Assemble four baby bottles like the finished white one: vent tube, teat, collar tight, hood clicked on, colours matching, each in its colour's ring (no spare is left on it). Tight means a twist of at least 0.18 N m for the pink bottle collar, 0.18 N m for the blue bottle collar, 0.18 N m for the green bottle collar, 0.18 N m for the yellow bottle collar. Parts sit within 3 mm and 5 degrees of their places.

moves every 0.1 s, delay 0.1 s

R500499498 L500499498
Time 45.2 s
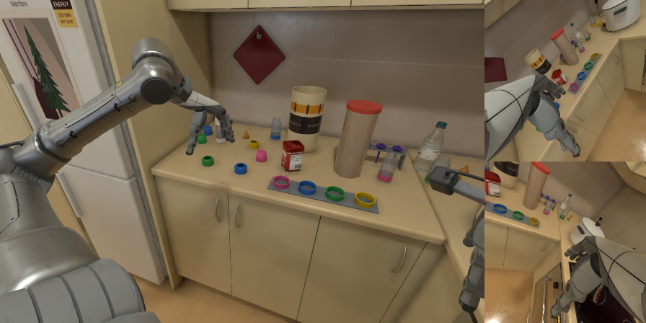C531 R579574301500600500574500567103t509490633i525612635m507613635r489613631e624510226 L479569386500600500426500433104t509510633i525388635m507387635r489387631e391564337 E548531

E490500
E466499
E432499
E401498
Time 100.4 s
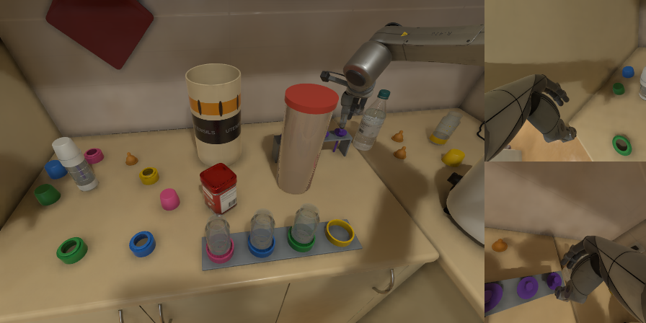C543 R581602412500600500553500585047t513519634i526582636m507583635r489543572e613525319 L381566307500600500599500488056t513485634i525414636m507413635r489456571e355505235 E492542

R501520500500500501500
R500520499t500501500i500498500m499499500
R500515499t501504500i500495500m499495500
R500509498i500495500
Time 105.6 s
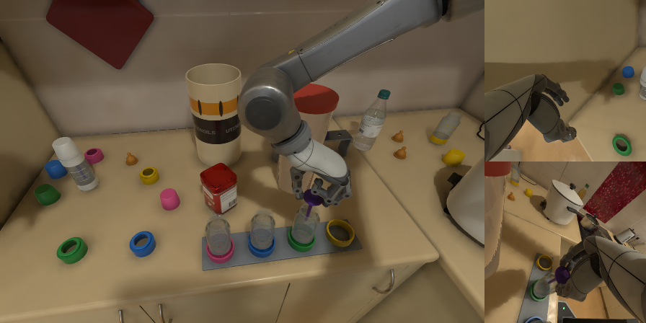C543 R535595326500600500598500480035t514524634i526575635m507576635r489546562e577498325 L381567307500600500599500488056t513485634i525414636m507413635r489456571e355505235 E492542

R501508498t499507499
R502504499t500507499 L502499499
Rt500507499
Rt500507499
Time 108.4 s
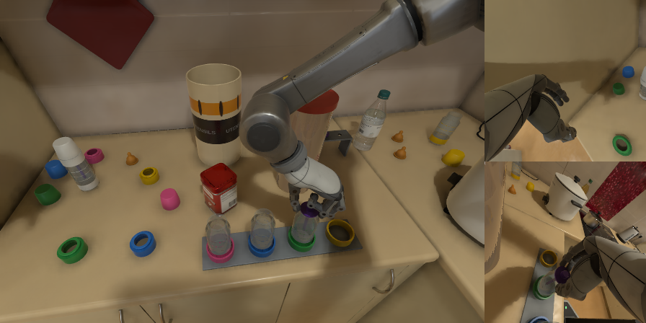C543 R536603326500600500598500480036t514523634i526575636m507576635r489546562e576503328 L381567307500600500599500488056t513485634i525414636m507413635r489456571e355505235 E492542

R501498499i500502500m500502500
R501497499t500499500
R501492499t499496500i500505500m500505500
R501486499t499494500i500507500m500507500r500498504e502491494
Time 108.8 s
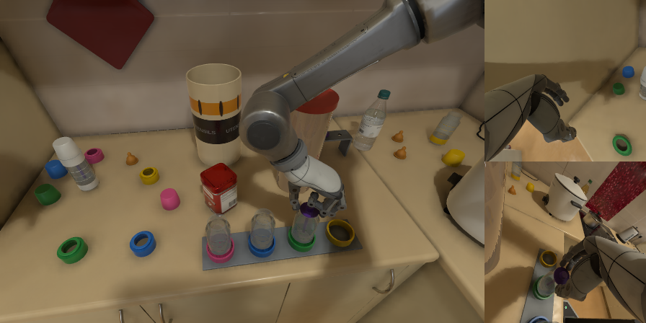C543 R536602326500600500598500480039t514522634i526577636m507578635r489546562e577502327 L381567307500600500599500488056t513485634i525414636m507413635r489456571e355505235 E492542

R505481498t500499500i499502500m500502500r500498507e507488491
R513479498t500499500i499501500m500501500r500498507e516488488
R524479500t500501500r500499505e527490485
R537482503i500501500e538493480
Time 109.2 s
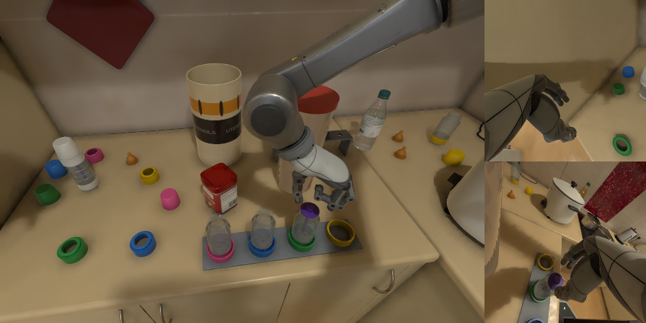C543 R539593326500600500598500480046t513519634i525581636m507582635r489544569e584496321 L381567307500600500599500488056t513485634i525414636m507413635r489456571e356505235 E492542

R545485510500499500500r500500502e543496477
R547487517e542501477
R545488525500498499500e536503480
R542490532e528505484
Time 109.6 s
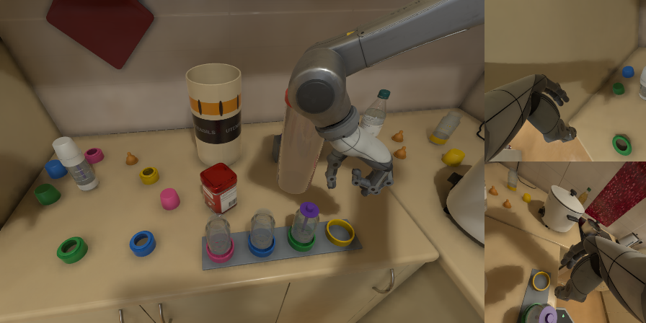C543 R557587332499600500598501481047t513519634i525582636m507583635r489544571e603496311 L381566307500600500599500488056t513485634i525414636m507413635r489456571e355505235 E492542

R537492537501498499500e520505489
R533493541501497499500e511506495
R528494545501497499500e503506501
R523496548501498499500e496506508
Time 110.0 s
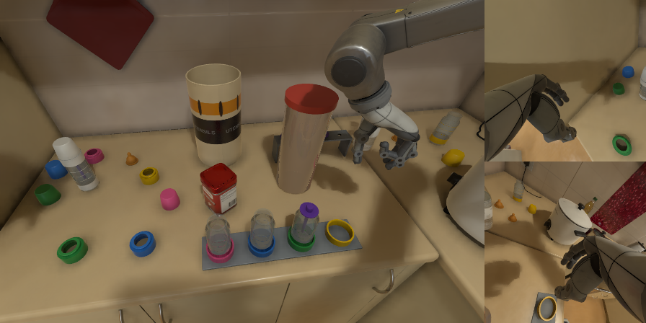C543 R573583349499600499599501485047t513519634i525582636m507583635r489544571e610498307 L381567307500600500599500488056t513485634i525414636m507413635r489456571e355506235 E492542

R518497550501498499500e490506514
R514499551502498499500e484507518
R508501553
R503503553
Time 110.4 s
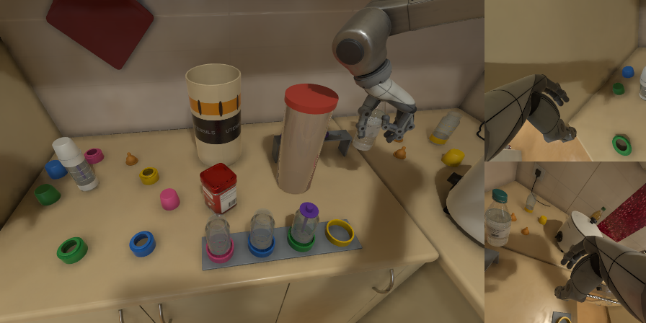C543 R580583371499600499599501487047t513519634i525582636m507583635r489544571e604501314 L381566307500600500599500488056t513485634i525414636m507413635r489456571e355505235 E492542

R497505552
R491509551
R484514549502501500500
R478518545502503500500
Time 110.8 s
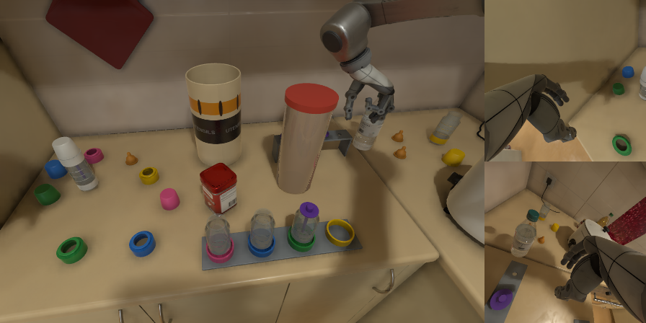C543 R578586394499600499599500487047t513519634i525582636m507583635r489544571e590510327 L381566307500600500599500488056t513485634i525414636m507413635r489456571e355505235 E492542

R475522535502504499500
R475525524502504499500
R480523514502503500500
R488519506
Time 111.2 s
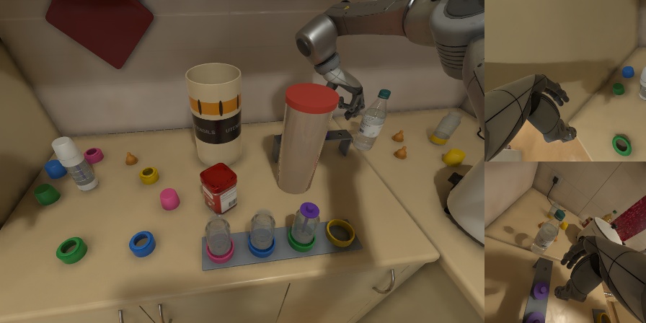C543 R568595408500600499598500481047t513519634i525582636m507583635r489544571e575523336 L381566306500600500599500488056t513485634i525414636m507413635r489456571e355505234 E492542

R494515501501501500500
R498509499
R500505499
hold
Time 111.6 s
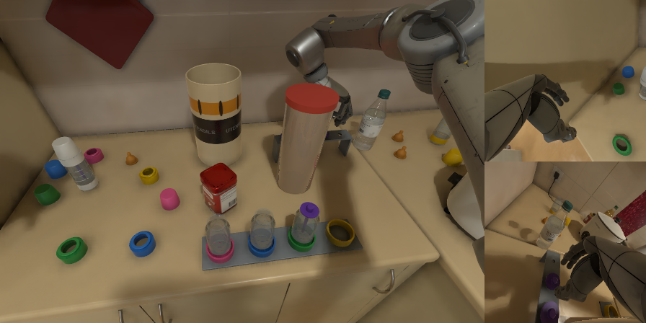C543 R566601409500600500598500479047t513519634i525582636m507583635r489544571e572526337 L381566306500600500599500488056t513485634i525414636m507413635r489456571e355505234 E492542

R500500499
hold
hold
hold
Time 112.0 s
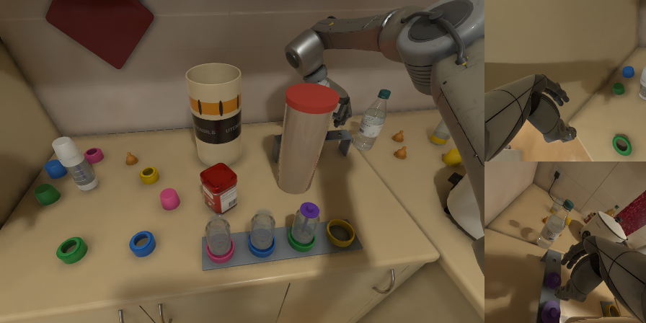C543 R566601409500600500598500479047t513519634i525582636m507583635r489544571e572527337 L381566306500600500599500488056t513485634i525414636m507413635r489456571e355505234 E492542

R502505499
R502512499
R502516499
R502517499
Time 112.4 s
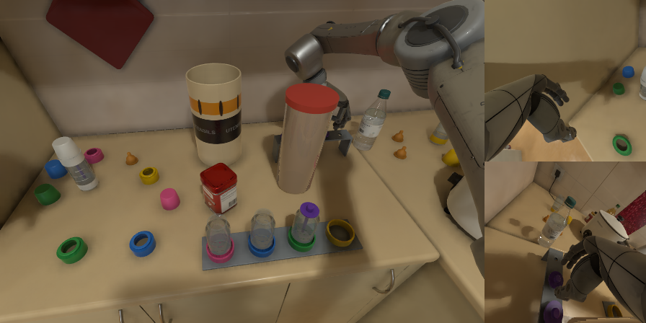C543 R566606409500600500598500479047t513519634i525582636m507583635r489544571e572529338 L381566307500600500599500488056t513485634i525414636m507413635r489456571e355505234 E492542

R501515498
R501512498t500503500i500498500m500498500
R501509498t501506500i500495500m500495500
R501506499i500495500m500495500
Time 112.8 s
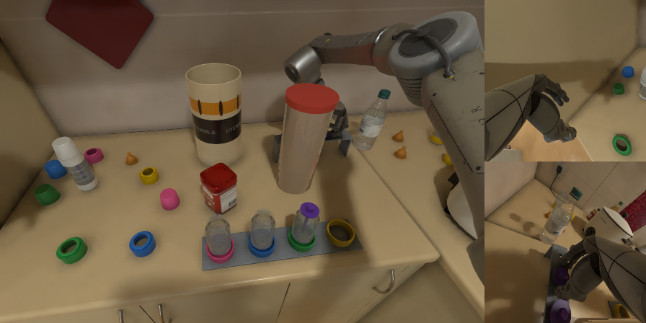C543 R566612409500600500598500479042t514521634i525580636m507580635r489544571e572533339 L381566306500600500599500488056t513485634i525414636m507413635r489456571e355505234 E492542

Rt501505500i500495500m500495500
Rt500502500i500499500m500499500
Rt500506499i500498500m500498499r500500498
Rt501508498i500497499m500497499r500500497
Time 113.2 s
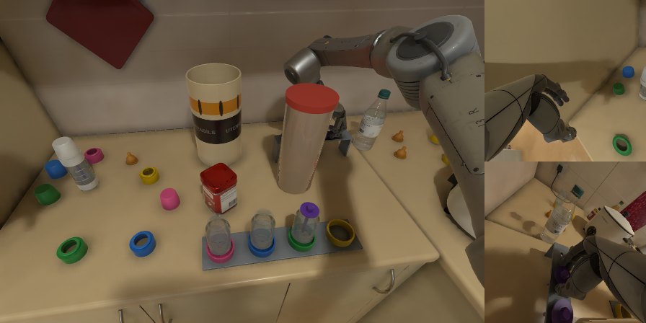C543 R566612409500600500598500479037t514524635i526577636m507578635r489544571e572533339 L381566307500600500599500488056t513485634i525414636m507413635r489456571e355505235 E492542

Rt501509498i500496499m500495499r500500497
R501500498t500507499i500495499r500500497
Rt500507499r500500497
Rt500507499r500500497
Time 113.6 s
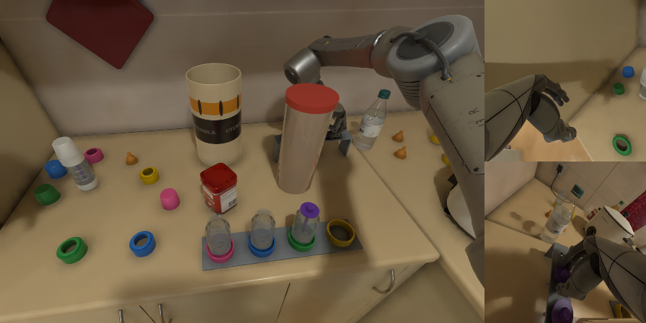C543 R566612409500600500598500479034t514525634i526576635m507577635r489544567e572533339 L381566307500600500599500488056t513485634i525414636m507413635r489456571e355505235 E492542

Rt500508499i499497500r500500497
hold
Rt500508499r500501498
hold
R501499499
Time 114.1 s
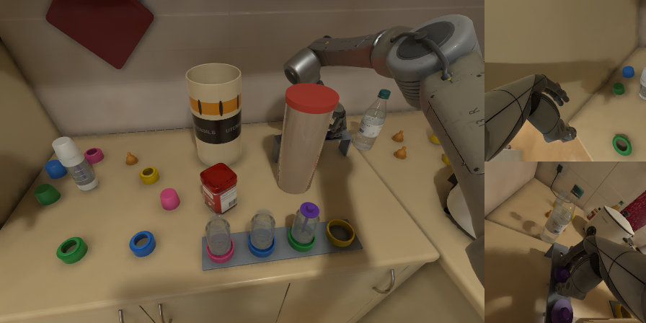C543 R566612409500600500598500479034t514526634i526576636m507577636r489545563e572533339 L381566307500600500599500488056t513485634i525414636m507413635r489456571e355505235 E492542

R501492499t500507498i499496499r500501499
R501482499
R501470498t500506499i499497499m500497499
R501461498t500507499i500497499
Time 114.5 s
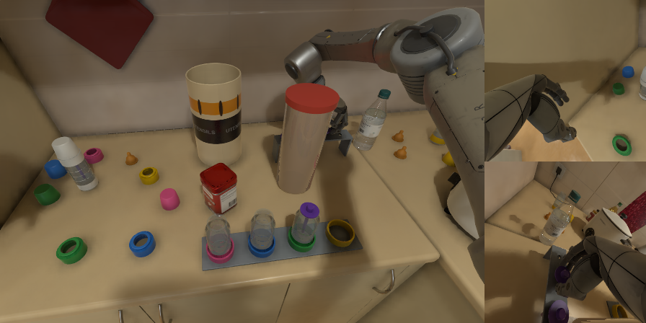C543 R566605409500600500598500479035t514525634i525576635m507576636r489545562e573529338 L381566306500600500599500488056t513485634i525414636m507413635r489456571e355505234 E492542

R501458498t500507499e496479495
R501460498t500507499
R503467494500499500500
R507474489t500508499
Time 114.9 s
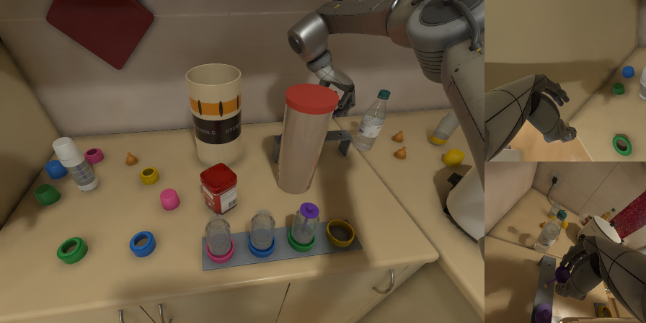C543 R566589408500600500598500480035t514525634i526576635m507577635r489546562e574519335 L381567306500600500599500488056t513485634i525414636m507413635r489456571e355505235 E492542

R512476478t500508499m500496499
R516476468t500508499
R518476459500499500500t500508499
R518477454
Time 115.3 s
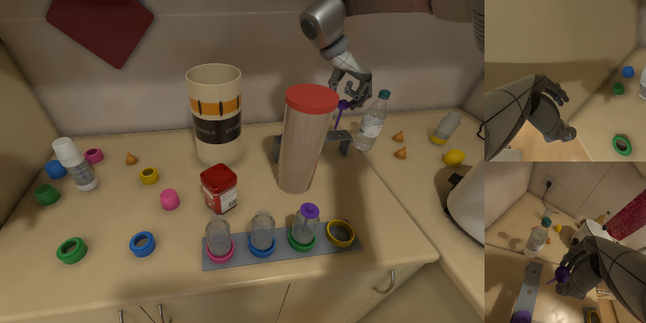C543 R572579396500600501598500481035t514525635i526576635m507577635r489546562e587507326 L381567306500600500599500488056t513485634i525414636m507413635r489456571e355505234 E492542

R515478452499499500500
R512480451498498501500e529479471
R507483450498498501500
R502485448499497500500
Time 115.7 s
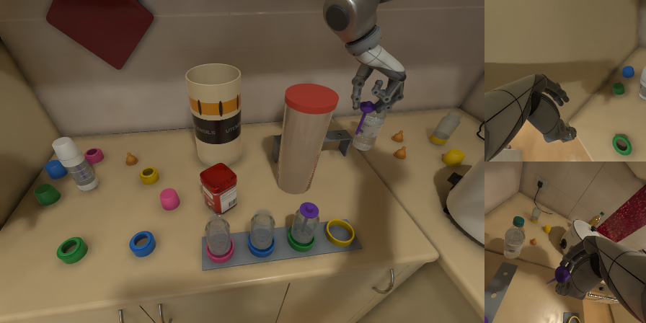C543 R577570375500600502599501484034t514525635i526576635m507577635r489546562e602497312 L381566307500600500599500488056t513485634i525414636m507413635r489456571e355505235 E492542

R495486448499496500500
R488488449498495500500
R479491452498494500500
R472493455498493500500e496488492
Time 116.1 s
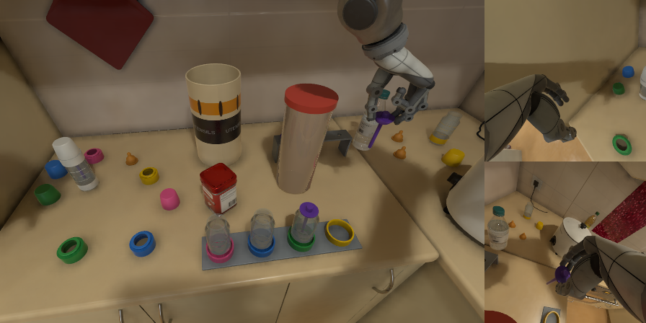C543 R572565353500600502600500492034t514525635i526576635m507577635r489546562e609492302 L381566307500600500599500488056t513485634i525414636m507413635r489456571e355505235 E492542

R465495460498492500500
R460497464498492500500
R456498468499492500500
R453499472499491501500e467486512
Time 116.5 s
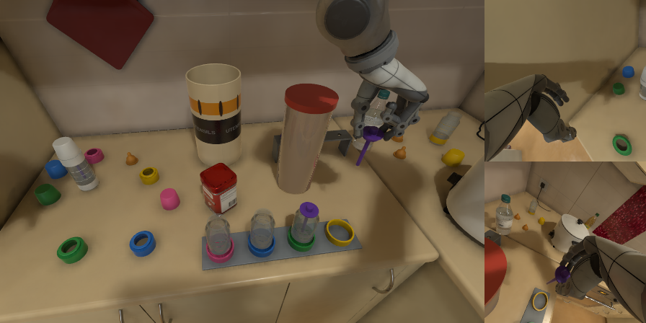C543 R555563338501600502600499505034t514525635i526576635m507577635r489546562e602487303 L381566307500600500599500488056t513485634i525414636m507413635r489456571e355505235 E492542

R452501476498491501500e461486513
R451502478499491501500e457489515
R450503480499492501500e454491515
R449505483499492501500e451493515
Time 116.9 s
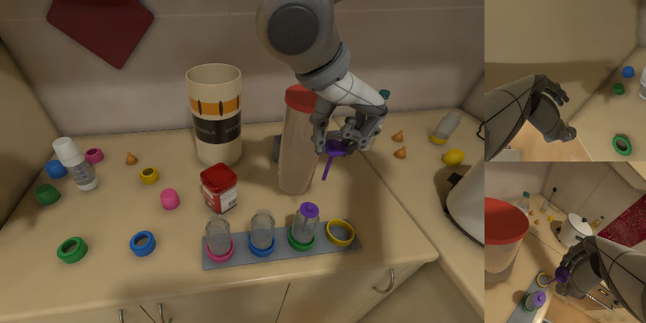C543 R534564328501600501598499518034t514525635i526576635m507577635r489546562e584481308 L381567307500600500599500488056t513485634i525414636m507413635r489456571e355505235 E492542

R450509485499492501500e450497515
R454514487499492501500e451502514
R464519490499493501500
R474525493500495501500
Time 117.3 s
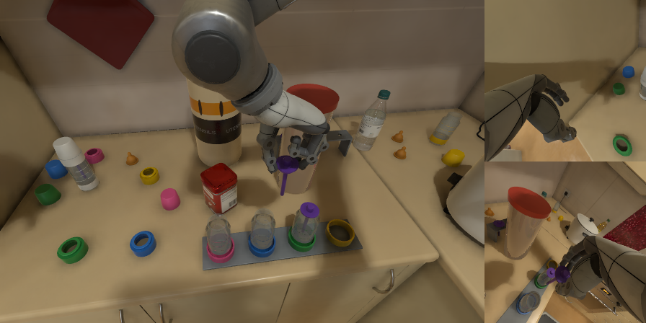C543 R515570323501600500596499529034t514525635i526576635m507577635r489546562e564480314 L381567307500600500599500488056t513485634i525414636m507413635r489456571e356505235 E492542

R487534496
R497540498500499502500
R501541499e484521517
R501539499e483520515
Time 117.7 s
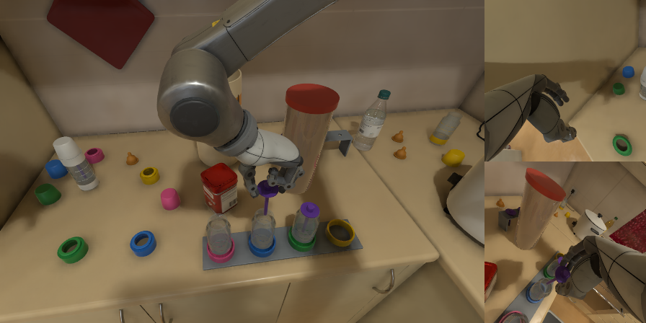C543 R511587322500600501595500531034t514525635i526576635m507577635r489546562e554488321 L382567307500600500599500488056t513485634i525414636m507413635r489456571e356505235 E492542

R500530498
R500521498
R501513499500500500500
R502508499
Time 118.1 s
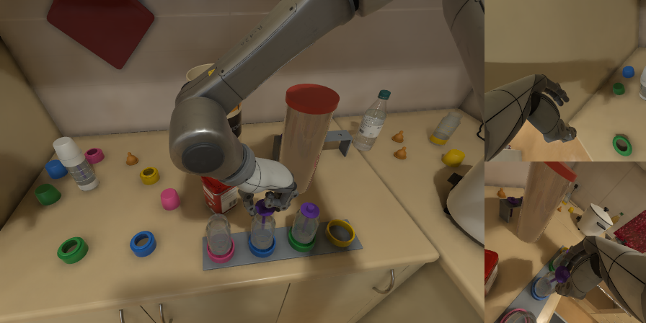C543 R511598322500600500595500531034t514525635i526576635m507577635r489546562e550494325 L382567307500600500599500488056t513485634i525414636m507413635r489456571e356505235 E492542

hold
R502501499
hold
R501499499
hold
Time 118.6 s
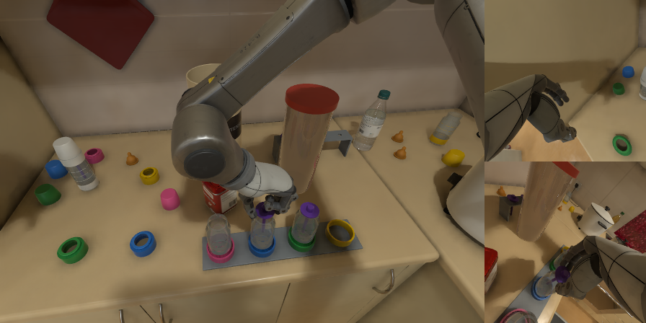C543 R511599322500600500595500531034t514525635i526576635m507577635r489546562e549495325 L382567307500600500599500488056t513485634i525414636m507413635r489456571e356505235 E492542

hold
R501506499
R501512499
R501511499
R501507499
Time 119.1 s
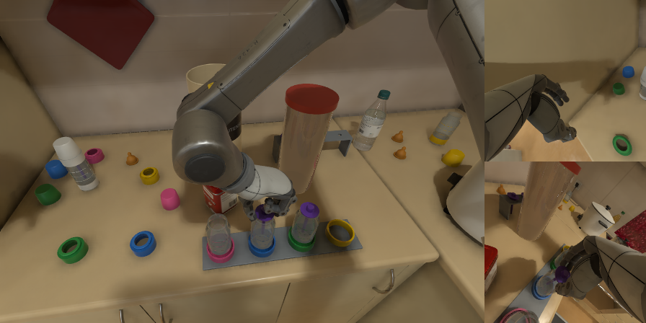C543 R511602322500600500595500531034t514525635i526576635m507577635r489546562e547498327 L381567307500600500599500488056t513485634i525414636m507413635r489456571e356505235 E492542

R501504499
hold
Rt500508498i499497500
hold
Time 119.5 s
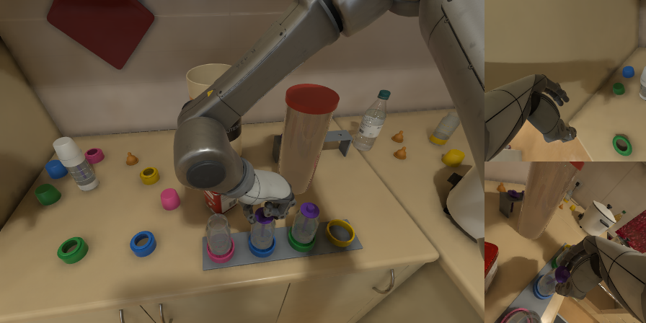C543 R511603322500600500595500531034t514525635i526576635m507577635r489546562e547498327 L382567307500600500599500488056t513485634i525414636m507413635r489456571e356505235 E492542

Rt500506498m500497499
R501499499t500502500i500499500m500499500
R501497499t500500501i500500499m500501500
Rt500499500i500501499
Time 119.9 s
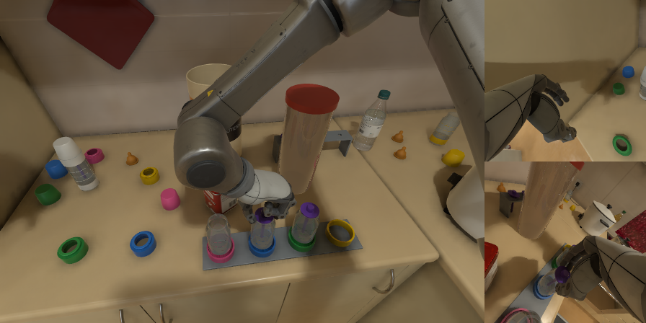C543 R511603322500600500595500531036t514525634i526576636m507577636r489546562e547498327 L382567307500600500599500488056t513485634i525414636m507413635r489456571e356505235 E492542

R502498499i500501500m500501500
R502497499t500499500i500502500m500501500
R501495499t500497500i500503500m500503500
R501490499t499493500i500506500m500506500r500499503
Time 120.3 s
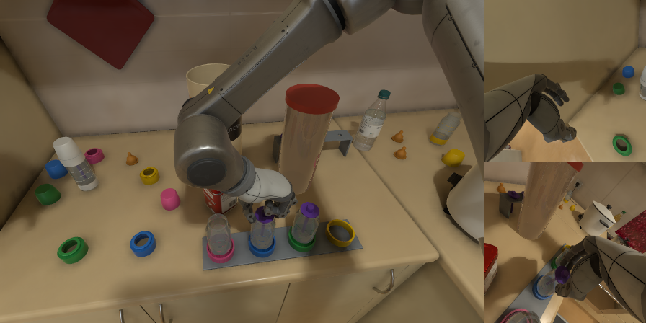C543 R511602322500600500595500531039t514523635i526578635m507578636r489546562e548497327 L382567307500600500599500488056t513485634i525414636m507413635r489456571e356505235 E492542

R501483499500501500500t500499500i500502501m500501500r500499505
R501477500500505500500t500498500i500503501m500503500r500499506e509487492
R501475502500511501500i500501500m499500500r500499505e510487492
R500473509500520500500i500500499m500501500r500499504
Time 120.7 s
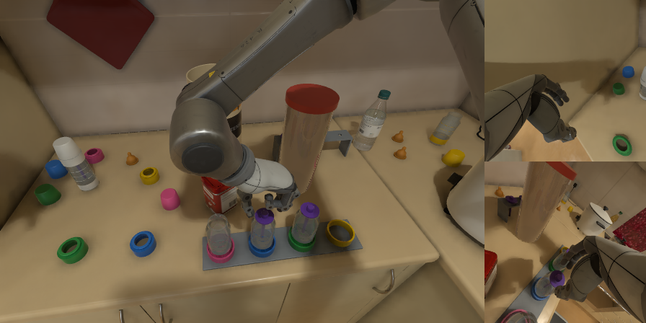C543 R511594322500600500597500526046t513520635i526583636m507582636r489544568e552492324 L382566307500600500599500488056t513485634i525414636m507413635r489456571e356505235 E492542

R499473518500529500500
R498478526500535500500
R497484531499539500500
R496489535500539500500e500513508
